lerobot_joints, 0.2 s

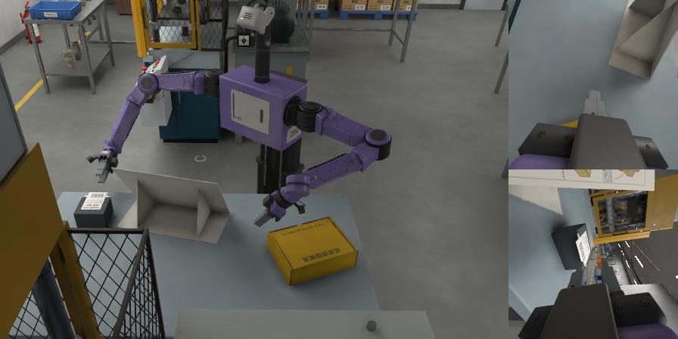R joints 94 60 24 68 -132 73 -80, 588 -443 934, 79 59 -13, 10 8 99, 30. L joints 89 93 78 121 -60 -55 -23, 457 301 998, 34 -50 -80, -82 -57 1, 0. Torso joints 824. Base. Camera 1430 1014 2047, -66 -50 -56, -61 79 1
{"right_j1.pos": 93.6, "right_j2.pos": 60.3, "right_j3.pos": 23.8, "right_j4.pos": 67.7, "right_j5.pos": -132.2, "right_j6.pos": 73.3, "right_j7.pos": -80.1, "right_grip.pos": 32, "left_j1.pos": 89.0, "left_j2.pos": 92.6, "left_j3.pos": 77.8, "left_j4.pos": 120.6, "left_j5.pos": -59.7, "left_j6.pos": -54.8, "left_j7.pos": -22.8, "left_grip.pos": 0, "t1.pos": 824.1, "forward.pos": 0.0, "left.pos": 0.0, "turn_left.pos": 0.0}

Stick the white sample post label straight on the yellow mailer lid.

{"right_j1.pos": 85.5, "right_j2.pos": 54.6, "right_j3.pos": 26.7, "right_j4.pos": 60.8, "right_j5.pos": -128.3, "right_j6.pos": 75.9, "right_j7.pos": -81.2, "right_grip.pos": 32, "left_j1.pos": 89.0, "left_j2.pos": 92.4, "left_j3.pos": 77.8, "left_j4.pos": 120.4, "left_j5.pos": -59.7, "left_j6.pos": -54.8, "left_j7.pos": -22.8, "left_grip.pos": 0, "t1.pos": 824.1, "forward.pos": -0.2, "left.pos": 0.0, "turn_left.pos": 0.0}
